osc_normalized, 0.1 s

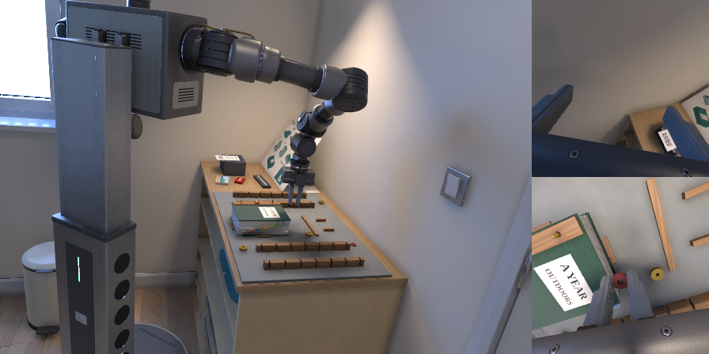R 388 -422 118, -1 0 -100, 53 -85 0, 18. L 584 342 435, 85 20 -49, 24 -97 2, 110. Base. Camera -857 -837 652, 87 37 -33, 43 -89 12

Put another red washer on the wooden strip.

[-0.055, 0.174, 0.020, 0.006, 0.000, 0.048, 0.99, 0.000, 0.000, 0.000, 0.000, 0.000, 0.000, -1.00, 0.000, 0.000, 0.000]
